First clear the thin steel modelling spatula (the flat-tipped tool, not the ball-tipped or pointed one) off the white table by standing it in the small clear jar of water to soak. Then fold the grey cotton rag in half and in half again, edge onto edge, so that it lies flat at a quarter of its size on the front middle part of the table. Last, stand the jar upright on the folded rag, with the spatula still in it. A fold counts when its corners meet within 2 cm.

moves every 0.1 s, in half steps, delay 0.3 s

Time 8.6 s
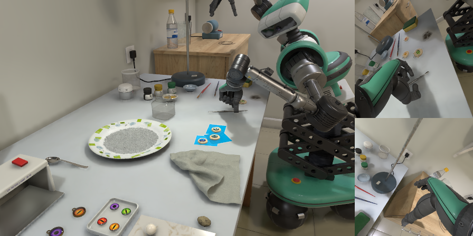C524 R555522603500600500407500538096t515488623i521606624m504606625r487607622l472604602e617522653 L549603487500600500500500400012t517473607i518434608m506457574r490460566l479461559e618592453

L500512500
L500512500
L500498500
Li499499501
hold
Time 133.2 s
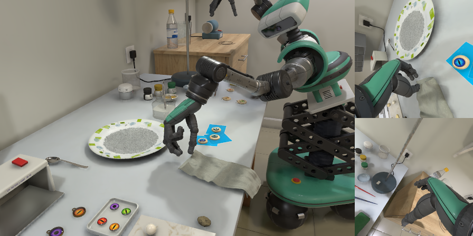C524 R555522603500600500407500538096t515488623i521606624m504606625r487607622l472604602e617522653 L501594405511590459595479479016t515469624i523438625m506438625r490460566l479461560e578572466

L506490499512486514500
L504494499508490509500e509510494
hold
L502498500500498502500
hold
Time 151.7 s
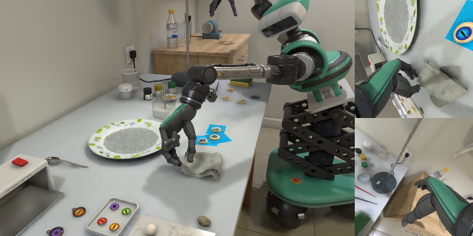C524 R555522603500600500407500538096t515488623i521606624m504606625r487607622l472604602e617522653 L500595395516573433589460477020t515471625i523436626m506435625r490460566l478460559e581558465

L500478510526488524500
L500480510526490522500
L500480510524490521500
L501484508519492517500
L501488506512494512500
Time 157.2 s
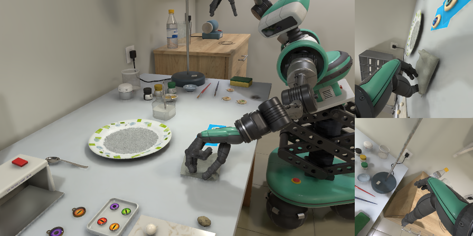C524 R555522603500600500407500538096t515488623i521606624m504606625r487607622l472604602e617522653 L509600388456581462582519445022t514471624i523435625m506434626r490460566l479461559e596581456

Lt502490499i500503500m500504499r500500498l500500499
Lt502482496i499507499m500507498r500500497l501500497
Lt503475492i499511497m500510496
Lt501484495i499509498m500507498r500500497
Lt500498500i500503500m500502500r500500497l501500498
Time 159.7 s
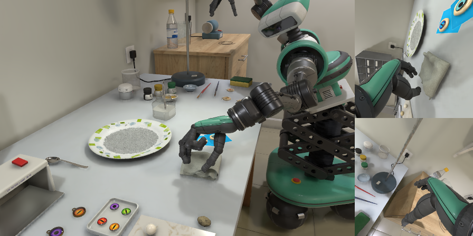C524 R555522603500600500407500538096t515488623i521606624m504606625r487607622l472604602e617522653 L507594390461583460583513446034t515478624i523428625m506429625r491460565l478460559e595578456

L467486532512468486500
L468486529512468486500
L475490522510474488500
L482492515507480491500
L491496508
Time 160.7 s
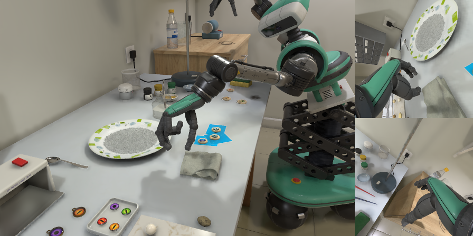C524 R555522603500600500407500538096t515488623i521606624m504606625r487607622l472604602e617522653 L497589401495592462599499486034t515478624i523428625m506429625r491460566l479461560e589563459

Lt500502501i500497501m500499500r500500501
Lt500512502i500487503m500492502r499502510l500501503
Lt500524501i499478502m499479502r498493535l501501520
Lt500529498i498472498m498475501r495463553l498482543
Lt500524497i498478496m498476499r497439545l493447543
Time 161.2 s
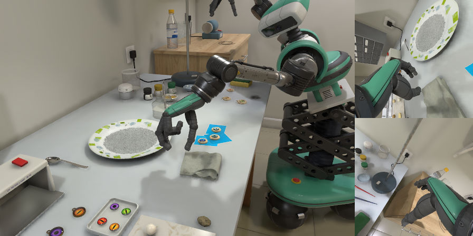C524 R555522603500600500407500538096t515488623i521606624m504606625r487607622l472604602e617522653 L497589401495593462599500486035t515478624i524428625m506428625r491460566l479461560e589563459

Lm499483498r498445523l490437524
Lr502469504l495455503
Lr501484498l500481495
Ll501491495
L501496506504498501500l500494497
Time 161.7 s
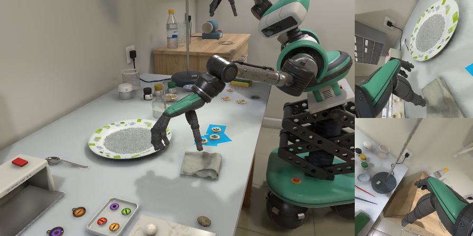C524 R555522603500600500407500538096t515488623i521606624m504606625r487607622l472604602e617522653 L497589401495593462599500486096t515511623i522395625m504398626r486409624l473418610e589563459

L498494512509494503500
L496490525515490508500
L496486535520484511500
L495484541524482512500
L495482545528480512500
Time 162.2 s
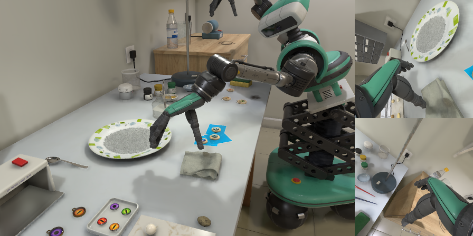C524 R555522603500600500407500538096t515488623i521606624m504606625r487607622l472604602e617522653 L497588402495594465599501488096t515512623i522394624m504394625r487393622l472396603e590563459

L495482547528480512500
L495482547529478514500
L495484545529478514500
L495484545529480514500
L495484547528480512500
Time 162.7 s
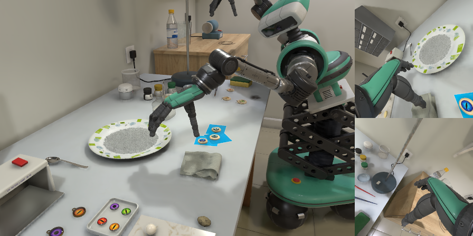C524 R555522603500600500407500538096t515488623i521606624m504606625r487607622l472604602e617522653 L495585414489598485599512506096t515512623i522394624m504394625r487393622l472395602e592571457

L495484547531480513500
L495484547531480513500
L495486547529480514500
L495486547528478512500
L497486547528478512500e511526502
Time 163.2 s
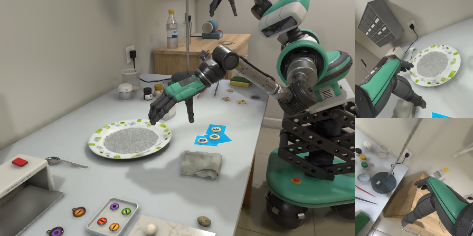C524 R555522603500600500407500538096t515488623i521606624m504606625r487607622l472604602e617522653 L493581427478597507594520529096t515512623i522394624m504394625r487393622l472395602e594580457

L502492550529480514500
L508500551529480514500
L516504552531480513500
L520508551530480511500
L523510553528480512500
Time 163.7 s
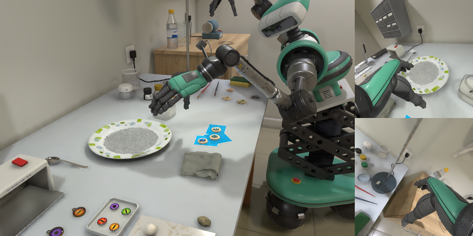C524 R555522603500600500407500538096t515488623i521606624m504606625r487607622l472604602e617522653 L491577439465591523584520550096t515512623i522394624m504394625r487393622l472395602e596589458

L523512555529480514500
L525512555529480514500
L523512553528480512500
L521512553528480512500
L520512551526482512500
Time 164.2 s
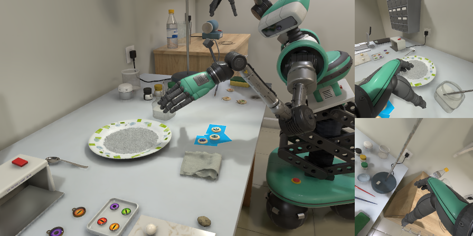C524 R555522603500600500407500538096t515488623i521606624m504606625r487607622l472604602e617522653 L495579455447576538569514571096t515512623i522394624m504394625r487393622l472395602e600605463

L517508540522486509500
L512504526515490506500e510518513
L506502513
L503500506502500502500
hold
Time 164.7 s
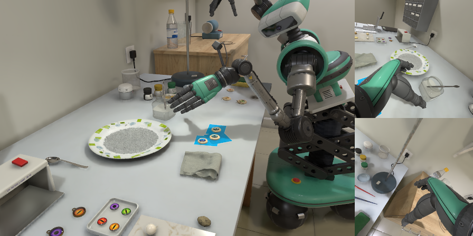C524 R555522603500600500407500538096t515488623i521606624m504606625r487607622l472604602e617522653 L500581468432560543555502584096t515512623i522394624m504394625r487393622l472395602e604617471

L500500500
hold
Le512488484
Le525474470
Le532464462
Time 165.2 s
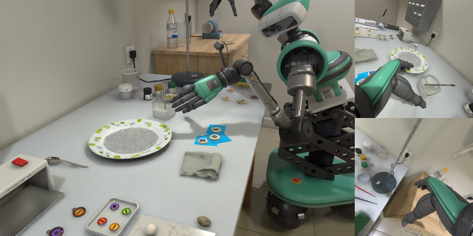C524 R555522603500600500407500538096t515488623i521606624m504606625r487607622l472604602e617522653 L501581470430557543553500585096t515512623i522394624m504394625r487393622l472395602e605618472

Le532462462
L500500502e531460465
Le527460469
Le522464476
L502498500
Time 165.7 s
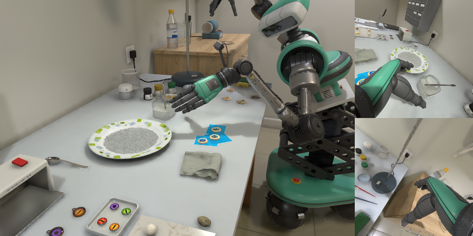C524 R555522603500600500407500538096t515488623i521606624m504606625r487607622l472604602e617522653 L501581470430557543553500585096t515512623i522394624m504394625r487393622l472395602e611612465

hold
hold
hold
hold
L495504505t500497501i499504501m500504500r500504500l500503502
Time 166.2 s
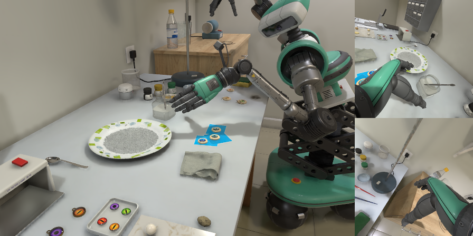C524 R555522603500600500407500538096t515488623i521606624m504606625r487607622l472604602e617522653 L501581470430557543553500585096t515512623i522394624m504394625r487393622l472395602e616606460

L487512510t500496501i499505501m500505500r500505500
L478520516r500505500
L469528521t500497501m499500500r500503500l501502501
L464532526502500498500t500493502i500504501m500501500
L464532526t500499500i500501500
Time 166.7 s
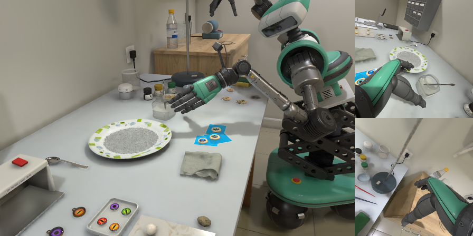C524 R555522603500600500407500538096t515488623i521606624m504606625r487607622l472604602e617522653 L500582471430557543553500585096t515511623i521396625m504396625r487395622l472397603e615606460

L465524524500500500500m500502500e483482493
L469518521
L473512521
L474508516
L482506511
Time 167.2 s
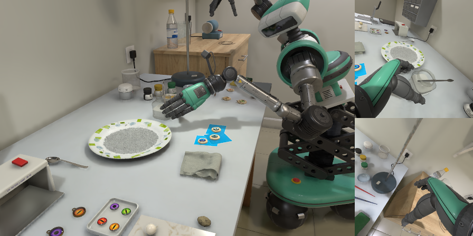C524 R555522603500600500407500538096t515488623i521606624m504606625r487607622l472604602e617522653 L491590477431558543553499585090t515505625i521401625m504399625r488399622l472399604e611603459

L489502508
L494500503
hold
hold
hold
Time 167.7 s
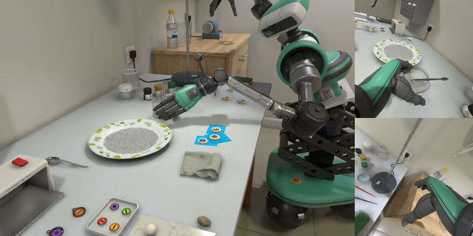C524 R555522603500600500407500538096t515488623i521606624m504606625r487607622l472604602e617522653 L485593481431558543553500585092t515507624i521400625m504400625r488399622l472399604e607599458

Lt500493500i500506500m500505500r500505500l500503502
L500500502t500488500i500512500m500511500r500511500l500507503
Lt500488500i500512500m500512500r500512500l500509504
Lt500488500i500512500m500512500r500512500l500511503
Lt500499500i501500500m500499500r500505500l500504501
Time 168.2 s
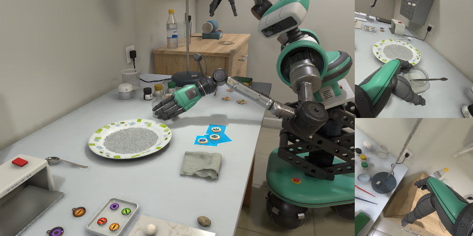C524 R555522603500600500407500538096t515488623i521606624m504606625r487607622l472604602e617522653 L484593481431558543553500585090t515506624i521402625m504400625r488400622l472400605e606599458

Lt501492501i500502501m500498500
Lt501482499i500508500m500503499r500502500l499500499
Lt501479499i500511500m500506499l499500499
Lr500502500l499499499
Lt501481499l499498498
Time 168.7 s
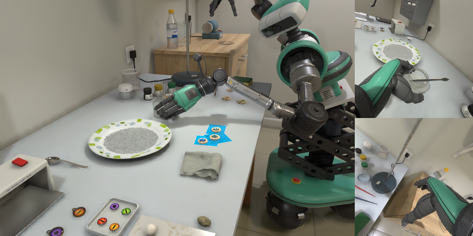C524 R555522603500600500407500538096t515488623i521606624m504606625r487607622l472604602e617522653 L484593481431558543553500585071t515497624i521411625m504410626r488413622l474415610e606599458

Li500511500
hold
L502496500
L502492500
L502488500
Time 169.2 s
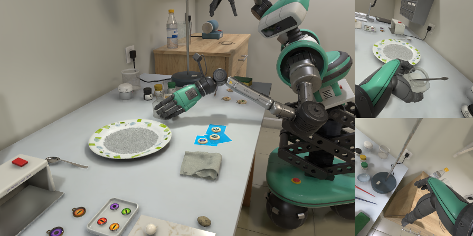C524 R555522603500600500407500538096t515488623i521606624m504606625r487607622l472604602e617522653 L484593481431558543553500585067t515494624i521411626m504411625r487412622l473417610e606599458

L501478496
L505470491500498502500
L509460480
L513458468500496500500
L518460448500492500500
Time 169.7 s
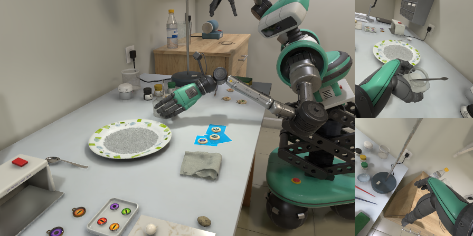C524 R555522603500600500407500538096t515488623i521606624m504606625r487607622l472604602e617522653 L484591481431558543553500585067t515494624i521411626m504411625r487412622l472415609e606599458

L522468436500490500500
L524478425500490500500e516508499
L528486421500490500500
L529490416500490500500
L530494412500490500500
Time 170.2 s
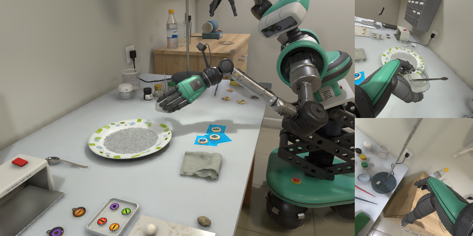C524 R555522603500600500407500538096t515488623i521606624m504606625r487607622l472604602e617522653 L488582470428557540548500588067t515494624i521411626m504411625r487412622l472415609e607599458

L528494412500490500500
L529496414500490500500
L531494414498490500500e514504500
L531494414498490500500e514500498
L531494414500490500500
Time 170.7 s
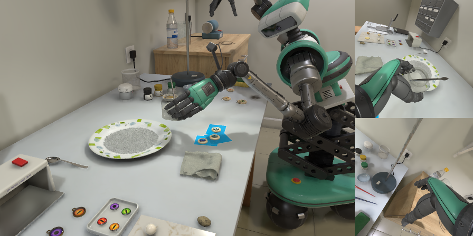C524 R555522603500600500407500538096t515488623i521606624m504606625r487607622l472604602e617522653 L495580448425557534541499591067t515494624i521411626m504411625r487412622l472415609e611603459

L529496414500488502500
L529496414500488502500
L529496416500490500500
L528498421500490500500
L525504427498490500500
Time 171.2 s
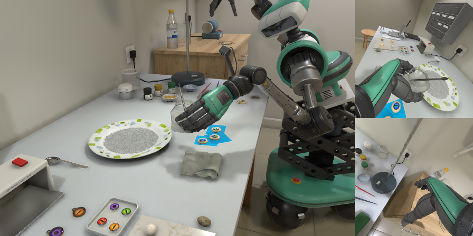C524 R555522603500600500407500538096t515488623i521606624m504606625r487607622l472604602e617522653 L503579425422557527532500595067t515494624i521411626m504411625r487412622l472415609e613603459

L520514438498492500500
L518520450500494500500
L514526463500494500500
L508526476e511506502
L504528487e512508502
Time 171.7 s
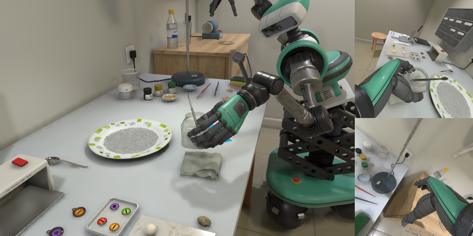C524 R555522603500600500407500538096t515488623i521606624m504606625r487607622l472604602e617522653 L509580405421557521525500597067t515494624i521411626m504411625r487412622l472415609e612602458

L503526495
L502526498
L500518500
L502514500
L502510500
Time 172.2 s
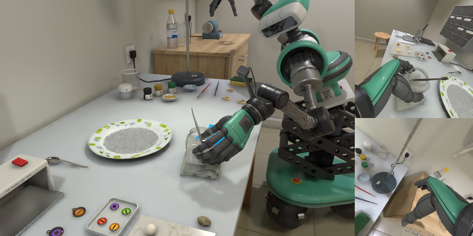C524 R555523603500600500407500538096t515488623i521606624m504606625r487607622l472604602e617522653 L511588399420557519523500597067t515494624i521411626m504411625r487412622l472415609e614604459

L500506500
L500504502
hold
L502498500
hold
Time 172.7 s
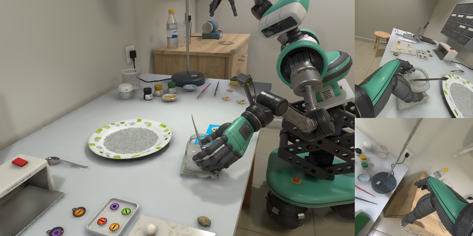C524 R555522603500600500407500538096t515488623i521606624m504606625r487607622l472604602e617522653 L511592399420557519523500597067t515494624i521411626m504411625r487412622l472415609e615606460

hold
L500500500
Lt501490501i500504501m500499501r500497501l500495499
Lt500506501i500493501m500490501r500491500l500486496
Lt500517499i500484499m500485500r500482500l500483494
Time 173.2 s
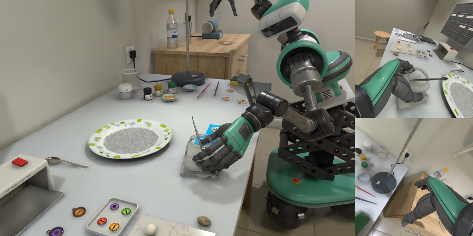C524 R555522603500600500407500538096t515488623i521606624m504606625r487607622l472604602e617522653 L511592399420557519523500597067t515494624i521411626m504411625r487412622l472415609e615606460

Lt500520497i500485498m500485499
Lm500491499
Lt500505499
hold
hold
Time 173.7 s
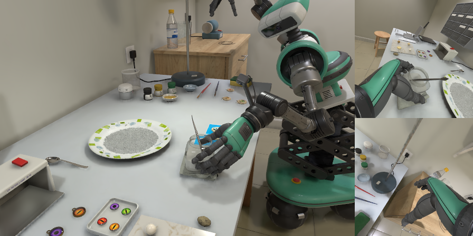C524 R555522603500600500407500538096t515488623i521606624m504606625r487607622l472604602e617522653 L511592399420557519523500597095t515507624i521397625m504397626r487396622l472399604e615606460

hold
hold
hold
hold
hold
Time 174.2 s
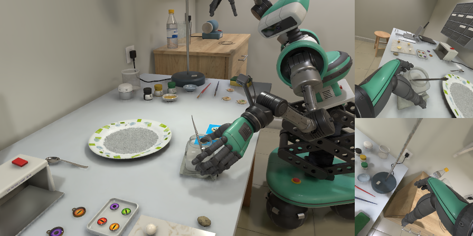C524 R555522603500600500407500538096t515488623i521606624m504606625r487607622l472604602e617522653 L511592399420557519523500597096t515512623i521394624m504394625r487394622l472398603e615606460

hold
hold
L502498500
L508496499
L516494497
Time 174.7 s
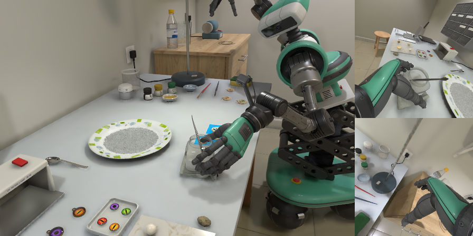C524 R555522603500600500407500538096t515488623i521606624m504606625r487607622l472604602e617522653 L511592399420557519523500597096t515512623i521394624m504394625r487394622l472398603e615606460

L528492496
L537486492
L547480488
L553472487
L557460487
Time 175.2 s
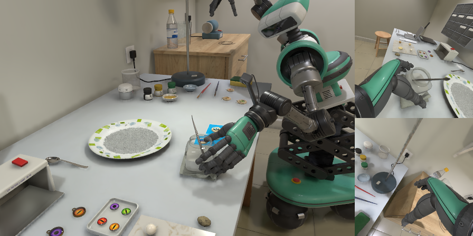C524 R555522603500600500407500538096t515488623i521606624m504606625r487607622l472604602e617522653 L514591398420557519522500597096t515512623i521394624m504394625r487394622l472398603e617607460

L561452486
L561446488e515484492
L557446489
L545456491
L529470493
